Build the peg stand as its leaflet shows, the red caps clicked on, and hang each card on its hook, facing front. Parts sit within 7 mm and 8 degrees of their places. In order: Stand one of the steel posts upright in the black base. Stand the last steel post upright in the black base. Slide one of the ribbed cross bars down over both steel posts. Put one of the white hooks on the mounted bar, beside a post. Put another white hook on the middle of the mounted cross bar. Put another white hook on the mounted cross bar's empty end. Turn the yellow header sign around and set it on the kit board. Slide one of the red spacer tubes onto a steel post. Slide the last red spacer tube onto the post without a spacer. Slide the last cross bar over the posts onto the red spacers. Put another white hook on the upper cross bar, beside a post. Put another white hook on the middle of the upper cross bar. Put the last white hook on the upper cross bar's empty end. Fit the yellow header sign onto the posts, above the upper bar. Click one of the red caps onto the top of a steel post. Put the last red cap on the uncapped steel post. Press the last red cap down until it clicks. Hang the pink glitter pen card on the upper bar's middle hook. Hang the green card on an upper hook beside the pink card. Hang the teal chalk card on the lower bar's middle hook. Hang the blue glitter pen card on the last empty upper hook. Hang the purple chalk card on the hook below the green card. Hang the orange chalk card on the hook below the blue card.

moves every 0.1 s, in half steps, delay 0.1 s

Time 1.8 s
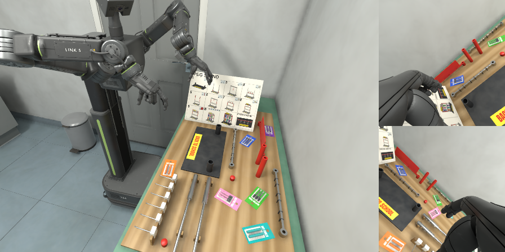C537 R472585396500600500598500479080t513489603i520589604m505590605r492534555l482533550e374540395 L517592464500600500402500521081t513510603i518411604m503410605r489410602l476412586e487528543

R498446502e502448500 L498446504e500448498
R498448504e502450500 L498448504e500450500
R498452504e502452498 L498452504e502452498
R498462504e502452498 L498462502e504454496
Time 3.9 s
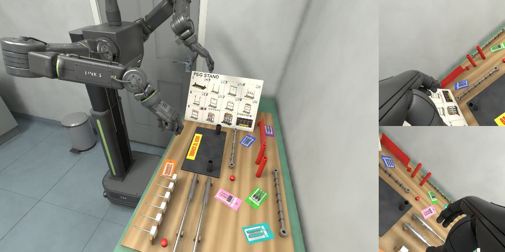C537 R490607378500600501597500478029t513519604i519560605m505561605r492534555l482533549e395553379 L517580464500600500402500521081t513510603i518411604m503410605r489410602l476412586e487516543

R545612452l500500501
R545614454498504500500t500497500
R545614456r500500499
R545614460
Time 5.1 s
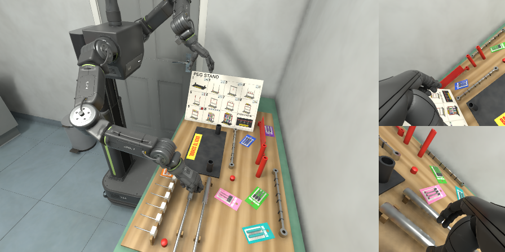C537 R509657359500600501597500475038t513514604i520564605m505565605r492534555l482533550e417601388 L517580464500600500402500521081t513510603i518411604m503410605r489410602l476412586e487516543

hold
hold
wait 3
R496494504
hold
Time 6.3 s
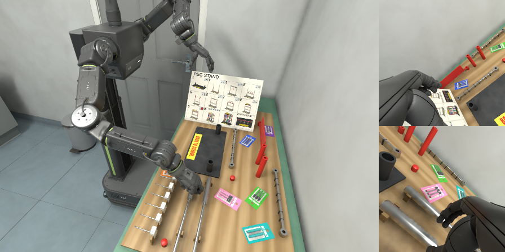C537 R509658359500600500597500475038t513514604i520564605m505565605r492534555l482533550e416601388 L517580464500600500402500521081t513510603i518411604m503410605r489410602l476412586e487516543

R498530502t500506500i500497500m500497500l501500499
R500540502t500502500i500498500m500498500l501500500
R500538502t500504500i500498500m500498500
R500532502t501511498i500495499m500494498r500500498l500500499
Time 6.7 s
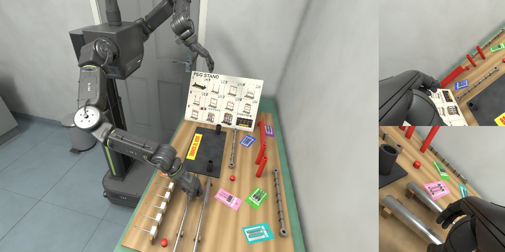C537 R509664359500600500597500475032t513517604i520562605m505562605r492534555l482533550e418604390 L517580464500600500402500521081t513510603i518411604m503410605r489410602l476412586e487516543

R498522502t500502500i500499500m500498500r500500501l500501500
R498512502t500498500r500500501l500500501
R498504504m500502501r500500501l500500501
hold
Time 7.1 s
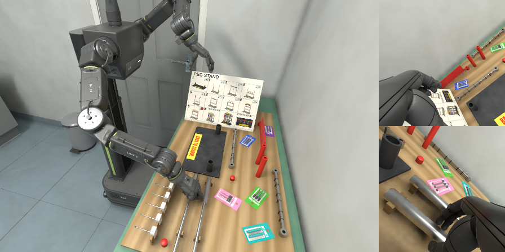C537 R509667359500600500597500475028t513520604i520561605m505560605r492534556l482533550e419605391 L517580464500600500402500521081t513510603i518411604m503410605r489410602l476412586e487516543

Rt500501500i500498500m500497500
Rt500504500i500495500m500495500
Rm500495500
Rt500504500i500495500m500495500
Ri500495500m500495500
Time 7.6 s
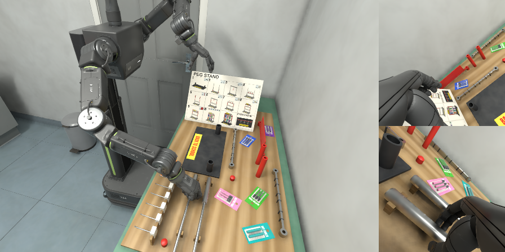C537 R509667359500600500597500475022t513522604i520557605m505556605r492534556l482533550e419605391 L517580464500600500402500521081t513510603i518411604m503410605r489410602l476412586e487516543

Rt499503500i500495500m500495500
Rt499503501i500495500m500500499
Rt500499500i500499500m500498499
R496498502t501507498i500497499m500495498r500500499l500500499
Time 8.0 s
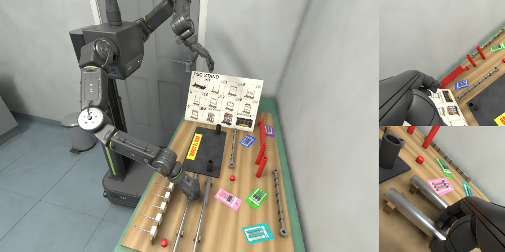C537 R509667359500600500597500475018t513523605i520553606m505554605r492534556l482533550e419605391 L517580464500600500402500521081t513510603i518411604m503410605r489410602l476412586e487516543

Rt502514495i499493497m500491497r500500497l500500498
Rt502518494i499490497m499490496l501500498
Rm499490496l501500498
Ri498490497m499489496r500500498l501501498
Rr500500498
Rr500500498l500500498
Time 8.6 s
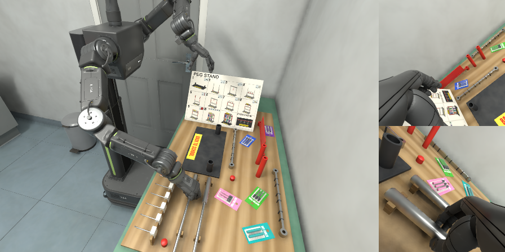C537 R509668359500600500597500475014t513525604i520552605m505552605r492534552l483533547e419605391 L517580464500600500402500521081t513510603i518411604m503410605r489410602l476412586e487516543

Rt502517494r500500498l500500498
hold
R496488502r500500498l500500498
R498474502
R498452506494498498500
R501434512486496499500r500501499l500501499
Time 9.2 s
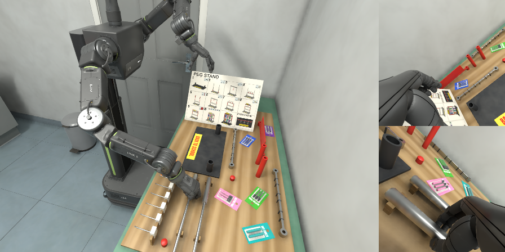C537 R509666359500600500597500475014t513525604i519552605m505552606r492534549l482533544e418604390 L517580464500600500402500521081t513510603i518411604m503410605r489410602l476412586e487516543

R504426520476492498500
R510428531468488496500
R517436539462486495500
R519442545458484495500t501518494m500491496r500501499l500501499
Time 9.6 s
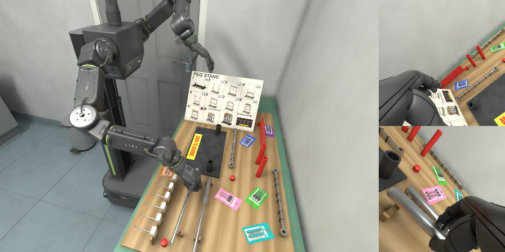C537 R510654362502599485598495480014t514525604i519552605m505551606r492534548l482534543e414600387 L517580464500600500402500521081t513510603i518411604m503410605r489410602l476412586e487516543

R520448549456484495500
R520452549456484495500
R522456548456486495500
R522460546458486495500
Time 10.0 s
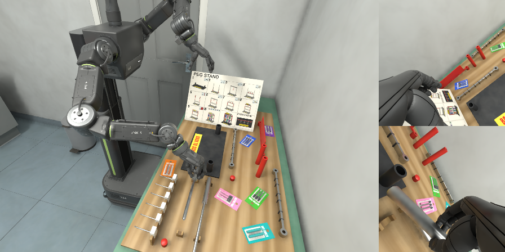C537 R514646369507592461599489492014t514525604i519552605m505551606r492535547l482535543e413601388 L517580464500600500402500521081t513510603i518411604m503410605r489410602l476412586e487516543

R522462546458484495500
R519462545456484495500
R519464545456484495500
R519466545456486495500
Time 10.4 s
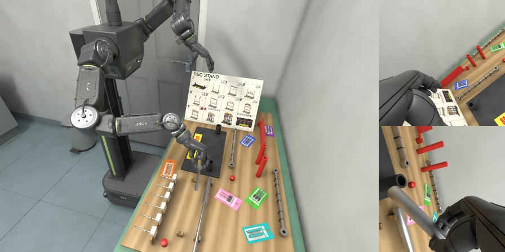C537 R518639375513578439599486504014t514525604i519552605m505551606r492535547l482535543e415604389 L517580464500600500402500521081t513510603i518411604m503410605r489410602l476412586e487516543

R519466543458486495500
R519470543458486495500t499518494r499501500
R519470541458484495500
R519472541458484495500
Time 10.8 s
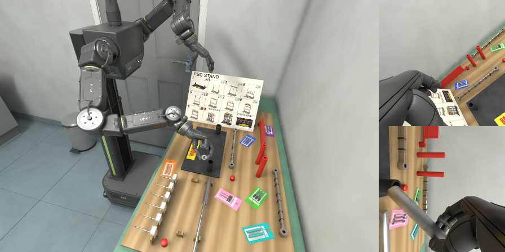C537 R522633382521560423598486516014t514525604i519552605m505551606r492536547l482535543e418607392 L517580464500600500402500521081t513510603i518411604m503410605r489410602l476412586e487516543

R519474541456484495500
R519476539456486495500
R519480539456486495500e519510513
R519482539456486495500
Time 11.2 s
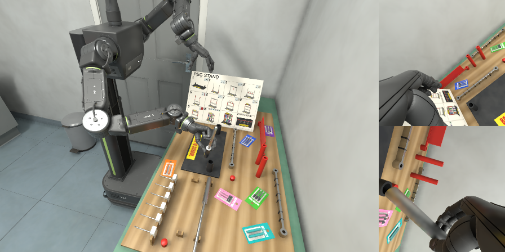C537 R526629388530538412595489528014t513525604i519552605m505551606r491536547l482535542e421610394 L517580464500600500402500521081t513510603i518411604m503410605r489410602l476412586e487516543

R517486537456484495500
R517492535458484497500
R512502529460486497500
R510512523466488497500
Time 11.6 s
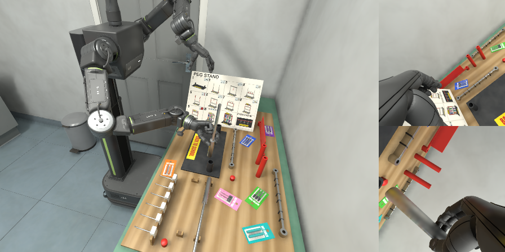C537 R529626392537517409593494537014t513525604i519552605m505551606r491536547l482535542e422611396 L517580464500600500402500521081t513510603i518411604m503410605r489410602l476412586e487516543

R505522516474490498500
R503528508484494499500
R498526506
R498516504
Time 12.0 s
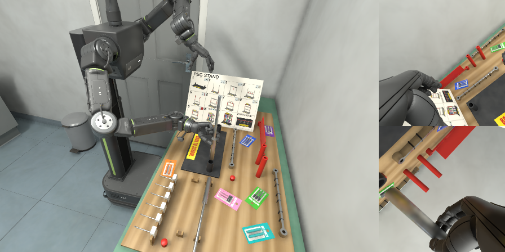C537 R531630395543500410590500543014t513525604i519552605m505551606r491536547l482535542e423614398 L517580464500600500402500521081t513510603i518411604m503410605r489410602l476412586e487516543

hold
hold
hold
hold
R498498500498500502500
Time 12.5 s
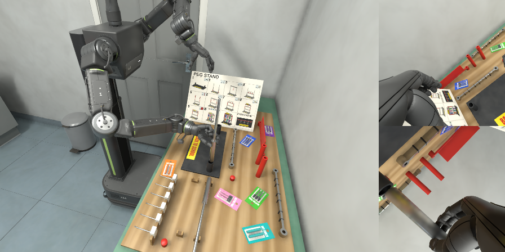C537 R531631395543500410590500543014t513525604i519552605m505551606r491536547l482535542e423614399 L517580464500600500402500521081t513510603i518411604m503410605r489410602l476412586e487516543

R498500500496500502500
hold
R498500502
R498500502
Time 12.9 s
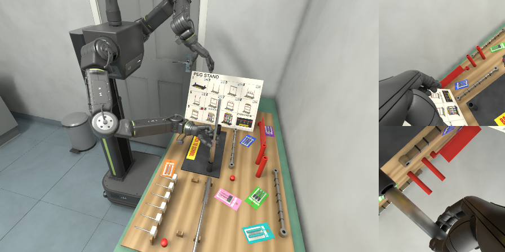C537 R531632395543499410590502543014t513525604i519552605m505551606r491536547l482535542e423614399 L517580464500600500402500521081t513510603i518411604m503410605r489410602l476412586e487516543

R498500502
R498500502
R498502502
R498504502
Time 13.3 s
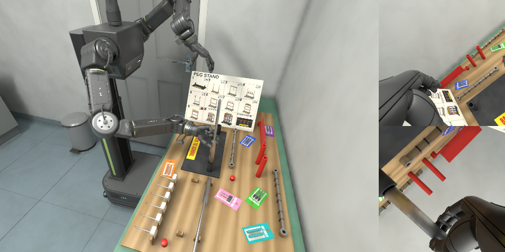C537 R531632395543499410590502543014t513525604i519552605m505551606r491536547l482535542e423614399 L517580464500600500402500521081t513510603i518411604m503410605r489410602l476412586e487516543

R498508504
R498510504
R498510504
R498510502
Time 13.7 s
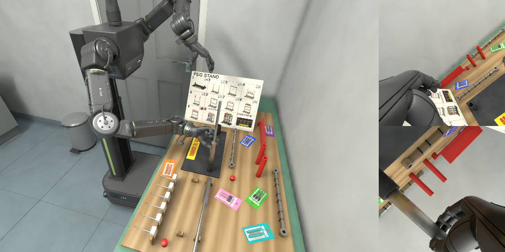C537 R531634395543499410590502543014t513525604i519552605m505551606r491536547l482535542e423615400 L517580464500600500402500521081t513510603i518411604m503410605r489410602l476412586e487516543

R496508502
R496506502
hold
hold
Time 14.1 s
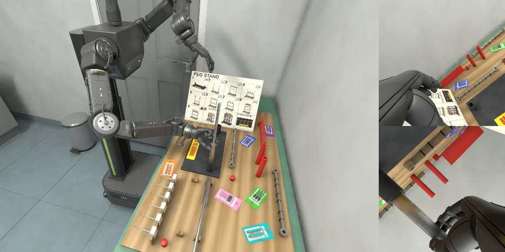C537 R531636395543499410590502543014t513525604i519552605m505551606r491536547l482535542e423615400 L517580464500600500402500521081t513510603i518411604m503410605r489410602l476412586e487516543

hold
R500512504500500502500
R500528504
R500544504
R498548502
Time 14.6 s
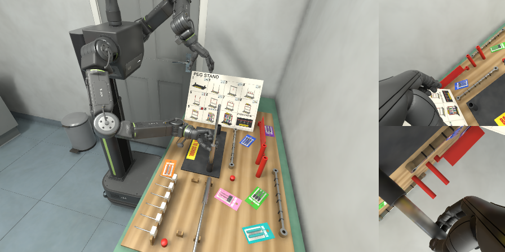C537 R531639395543500410590503543014t513525604i519552605m505551606r491536547l482535542e423617402 L517580464500600500402500521081t513510603i518411604m503410605r489410602l476412586e487516543

R498540504
R498528502
R498514504
hold
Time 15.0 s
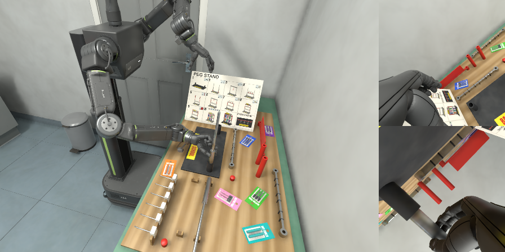C537 R531646395543500410590503543014t513525604i519552605m505551606r491536547l482535542e424619404 L517580464500600500402500521081t513510603i518411604m503410605r489410602l476412586e487516543

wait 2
R498500502t500509497i500496498m500496498
Rt501500500i500499500m500499500
Rt500499500i500501500m500501500
R498498502t500499500i500502500m500502500
Rt500499500i500503500m500503500
Rt500498500i500503500m500503500
